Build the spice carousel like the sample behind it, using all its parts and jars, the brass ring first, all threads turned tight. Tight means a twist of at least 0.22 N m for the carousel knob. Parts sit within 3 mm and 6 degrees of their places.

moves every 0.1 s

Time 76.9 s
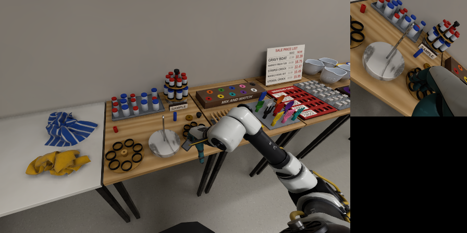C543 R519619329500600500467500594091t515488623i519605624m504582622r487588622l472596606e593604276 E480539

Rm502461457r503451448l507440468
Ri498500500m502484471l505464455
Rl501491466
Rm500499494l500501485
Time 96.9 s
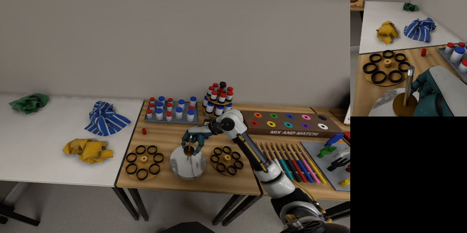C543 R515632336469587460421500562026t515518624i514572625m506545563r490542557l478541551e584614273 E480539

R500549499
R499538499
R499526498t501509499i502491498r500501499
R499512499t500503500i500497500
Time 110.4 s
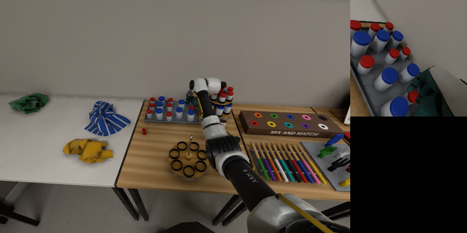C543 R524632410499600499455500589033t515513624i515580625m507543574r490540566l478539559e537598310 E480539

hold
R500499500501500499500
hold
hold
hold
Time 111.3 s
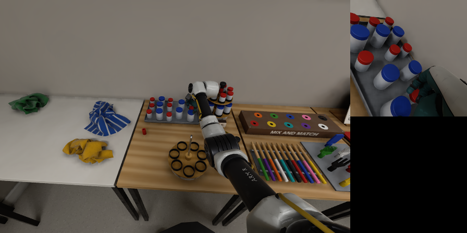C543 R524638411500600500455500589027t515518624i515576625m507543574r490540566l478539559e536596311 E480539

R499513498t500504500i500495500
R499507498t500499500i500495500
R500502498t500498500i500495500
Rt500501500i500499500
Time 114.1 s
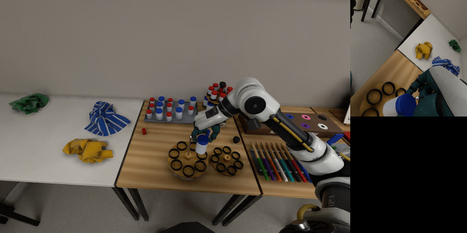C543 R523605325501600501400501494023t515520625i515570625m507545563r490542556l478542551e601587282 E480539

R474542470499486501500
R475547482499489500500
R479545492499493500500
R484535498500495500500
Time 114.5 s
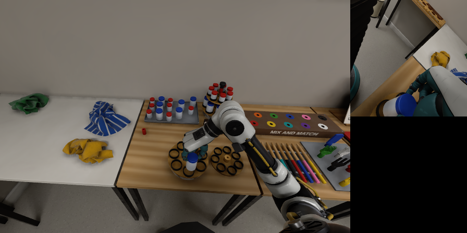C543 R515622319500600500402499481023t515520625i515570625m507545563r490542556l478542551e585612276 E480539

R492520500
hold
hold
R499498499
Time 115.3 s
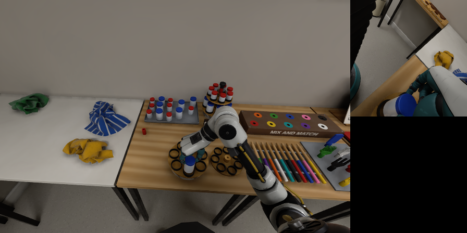C543 R514626319500600501402500480023t515520625i515570625m507545563r490542556l478542551e578619273 E480539

R499502496502500499500
R499502497502500499500
R498506497
R498510498
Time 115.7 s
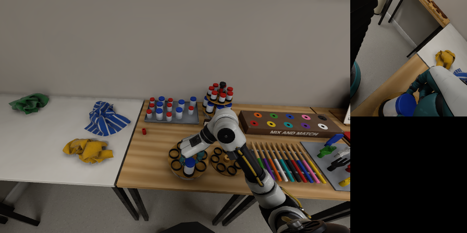C543 R514628318501600503402502480023t515520625i515570625m507545563r490542556l478542551e576620271 E480539

R499511499
R499507500
R499503500501500500500
R499501499t500509499i501492499
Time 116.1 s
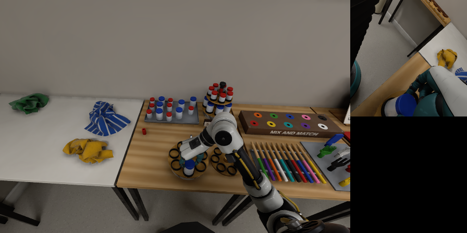C543 R514631318501600503402502480023t515520625i515570625m507545563r490542556l478542551e575622269 E480539

Rt500503500i500497500
Rt500499500i500501500
Rt500497500i500503500
Rt500495500i500505500
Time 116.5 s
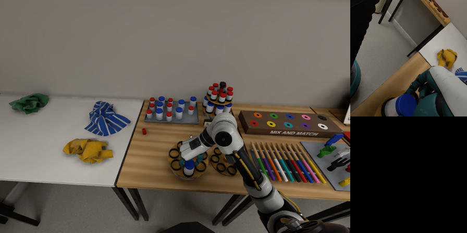C543 R514631318501600503402502480027t515517625i515573625m507545563r490542556l478542551e575622269 E480539

Ri500506500m500499505r500499502l501498503
Rt500498500i500504500m500498507r500498506l500499503
Rm500498508r500500505l501498506
R498496500500501500500t500501500m500500506r500499503l500499504
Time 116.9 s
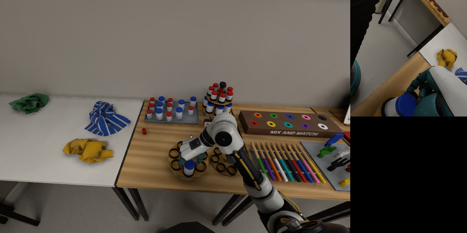C543 R514631318501600503402502480031t515515625i515578625m507543571r490541562l479540556e575622269 E480539

R498484500498506500500r500500502
R499469501496511500500t500499500i500502500r500500502l500500502
R500456502495516499500m500500501r500500502
R501451505494519500500r500500502
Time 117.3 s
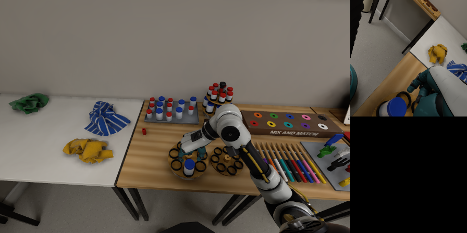C543 R514619318502600498400501495032t515514625i515580625m507544574r490541564l478539558e580617274 E480539

R501451508494521500500r500500502l501500501
R501457513493521501500
R501467520493521501500r500499501
R501478529493521502500
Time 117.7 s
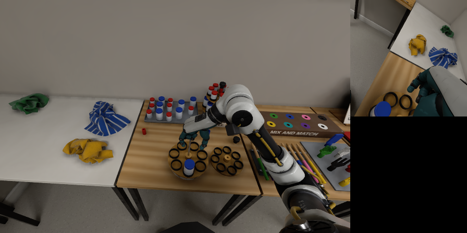C543 R515605324499599489402501522033t515514625i515580625m507544574r490540566l479539559e587605283 E480539

R500491538494520502500
R498501546494520502500
R496509551494520502500
R494514553494521503500
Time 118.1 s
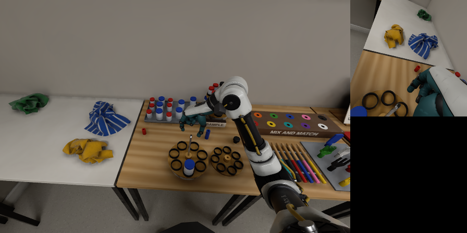C543 R514605341491598482412501547033t515514625i515580625m507544574r490540566l479539559e575610289 E480539

R493517554495521503500
R493519556496521503500
R493519556496520504500
R494520557496521504500
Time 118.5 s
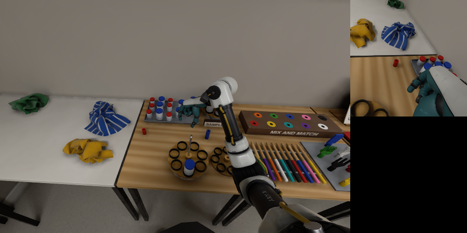C543 R512613362481596478427501568033t515514625i515580625m507544574r490540566l479539559e559613294 E480539

R494521557497521504500
R495520557497521504500
R496520556498521505500
R497520556498521505500
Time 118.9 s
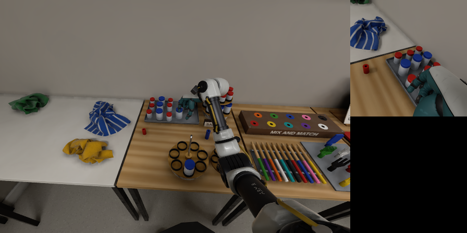C543 R510620384469593480448501586033t515514625i515580625m507544574r490540566l479539559e548609301 E480539

R497520556499521505500
R497520556499521506500
R497519554499521506500
R497518549499521506500
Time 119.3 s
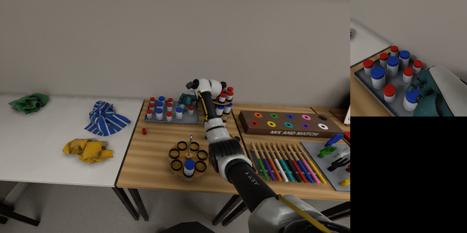C543 R509628405457589486472501596033t515514625i515580625m507544574r490540566l479539559e540600308 E480539

R497514538500521506500
R496511527500521506500
R496506515501520506500
R497502508501518505500
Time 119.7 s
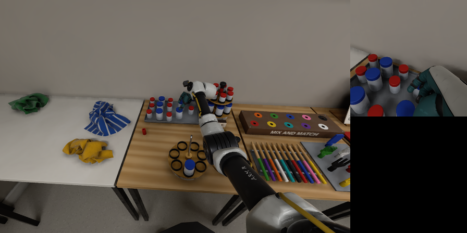C543 R507632416447585499498501600033t515514625i515580625m507544574r490540566l479539559e534595312 E480539

R498501502501512503500
hold
R499498499
hold
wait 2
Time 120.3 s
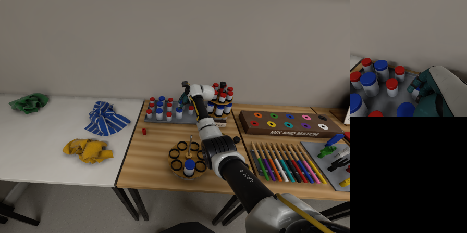C543 R507632417446584503506500600033t515514625i515580625m507544574r490540566l479539559e533598310 E480539

R501508497
R502517497t500505500i500495500
R502522497
R501518498t500505500i500495500
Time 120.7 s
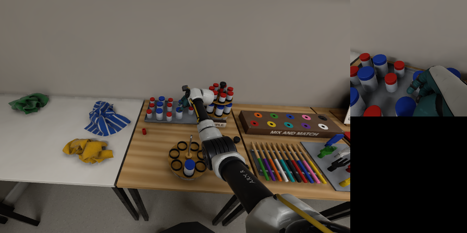C543 R507638416446584503506500600027t515518625i515576625m507544574r490540566l479539559e534598310 E480539

R500513499t500505500i500495500
R499508498t500505500i500495500
Rt500500499i500498500
R499501498t500505499i500496499
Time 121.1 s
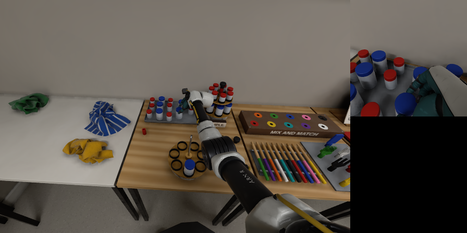C543 R507642416446584503506500600024t515520625i515573626m507544574r490540566l479539559e533598310 E480539

Rt500509498i501491498m500500498r500501498l500500498
Rt500512498i501488498m500500497r500500497
R500498498m500500497r500500497l500500497
R500496498500499500500t500512498m500500497r500500497
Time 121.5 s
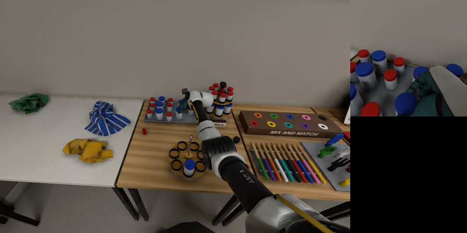C543 R507642417446584503506500600022t515521624i515572625m507544571r491540563l479540557e533598310 E480539

R502487495500494500500m500500497r500500497l501501498
R505477490500487500500i502489498m500500497r500500497l501501498
R511468478500481500500
R515467465500478500500m500500497r500500497l500500498
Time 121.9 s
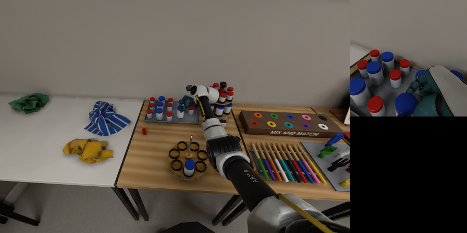C543 R510634411446584493488500599022t514521624i515572626m507544567r491540560l479540554e538598310 E480539

R519472452500478500500
R519476445500477500500t502511498m500500497r499501498l500500498
R518483441500477500500
R516486440500477501500
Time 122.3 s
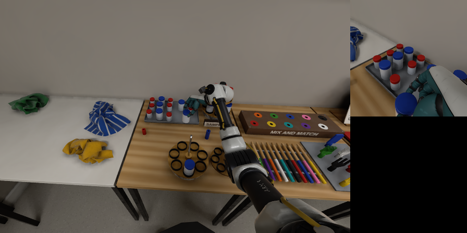C543 R517627391451585479461500592022t515521624i516572626m507544564r490541557l479540552e553606302 E480539

R516489439499477501500m500501499r500501499l500501499
R516489439499477501500
R517489439499477500500
R518489439499477500500r500502499
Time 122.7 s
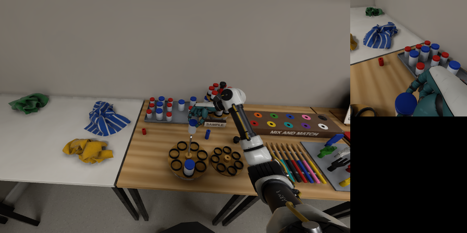C543 R523624368459584466436500577022t515521624i516572626m507545563r490542557l478541551e570609293 E480539

R517490439499477500500
R516491439499477501500
R514493438499477501500
R511496438499478501500
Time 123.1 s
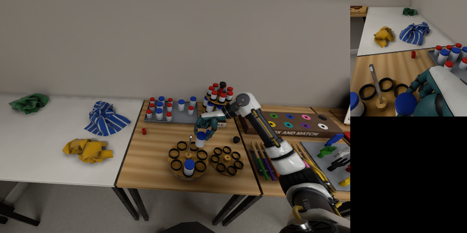C543 R530621345471584455416500555022t515521624i516572626m507545563r490543556l478541551e589602283 E480539

R504501440499478500500
R496506446499478500500
R490509460499479500500
R487510474500482500500
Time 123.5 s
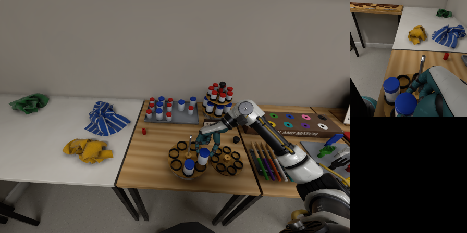C543 R529624327484584448405500530022t515521624i516572626m507545563r490543556l478541551e597599277 E480539

R490507488500489500500
hold
hold
hold
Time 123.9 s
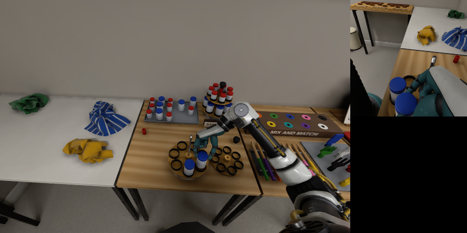C543 R528626325488584447403500523022t515521624i516572626m507545563r490543556l478541551e592604278 E480539

hold
R499501499
R499504498
R499509498
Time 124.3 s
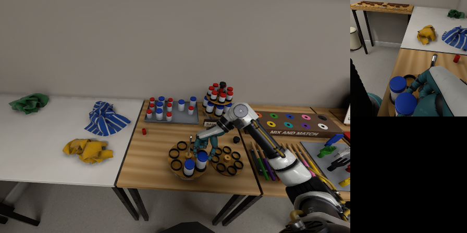C543 R528627325488584447403500523022t515521624i516572626m507545563r490543556l478541551e592604277 E480539

R500511498
R500510499
R500507499
hold
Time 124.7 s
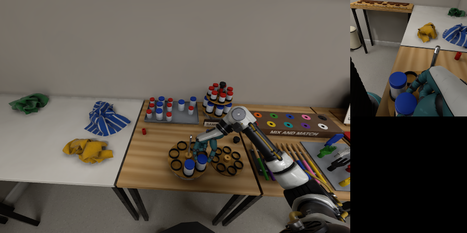C543 R528631325488584447403500523022t515521624i516572626m507545563r490543556l478541551e591606276 E480539

R499501499t502508499i501491498
Rt500503500i500497500
Rt500499500i500501500
Rt499497500i500504500
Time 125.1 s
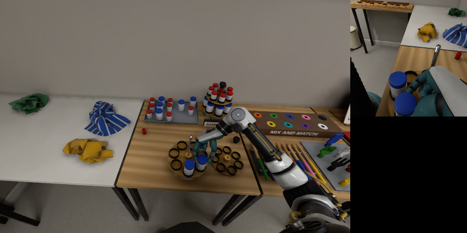C543 R528632325488584447403500523024t516519625i516573626m507545563r490543556l478541551e591607276 E480539

Rt499496500i500505500
Rt500496500i500505500m500499505r500498504l500500503
Rm500498507r500499503l500499503
R499498499t500499500m500499507r500498506l501498506
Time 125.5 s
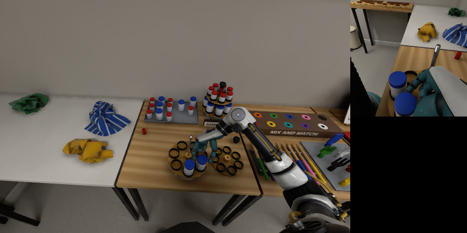C543 R528632325488584447403500523031t515515625i516579626m507543569r490542559l478541554e591607276 E480539

R499497500500501500500m499500506r500499504l500498504
R501494502500507500500r500500504l500500503
R505491507500514500500r500500502l500500502
R510487518500520500500r500500502
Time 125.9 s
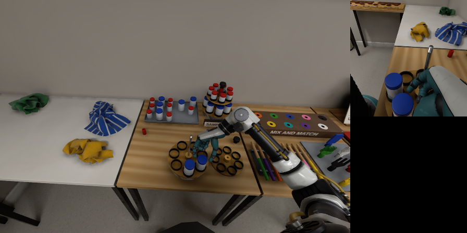C543 R529630327482584449406501534031t515515625i516579626m506543574r490541564l478539558e595603275 E480539

R512484531500522500500t500498500i500501500m500500501r500500502
R505481543500522500500r500500502l500500501
R495479549500522500500r500499501
R480479548500522500500
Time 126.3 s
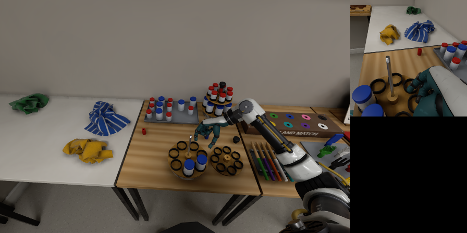C543 R529623343468584456420501560033t515513625i516580626m506543574r490540566l478539559e596599278 E480539

R470480545501522500500i499501500
R461482543501522500500
R458483542501522500500
R455486540500522500500
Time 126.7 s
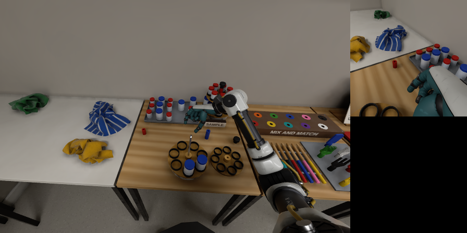C543 R516617360456584467440500580034t515513625i515580626m506543574r490540566l478539559e578609287 E480539

R454488539500522500500
R452491539500522499500
R452492539501522499500
R452495539501522499500
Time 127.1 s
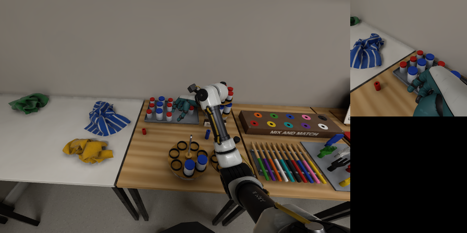C543 R499614376449584480464500593034t515513625i515580626m506543574r490540566l478539559e549615295 E480539

R454498540501523499500
R456502541500523499500
R458505543500523499500
R463512544501522499500
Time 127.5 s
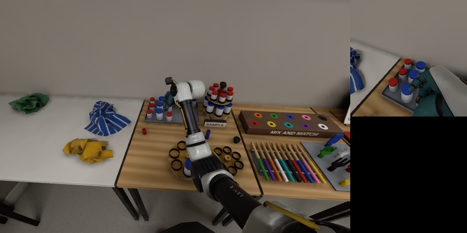C543 R484615393445584495493501600034t515513625i515580626m506543574r490540566l478539559e525611299 E480539

R469519546501522499500
R477528543501522499500
R486533538501522500500
R494533527501520499500
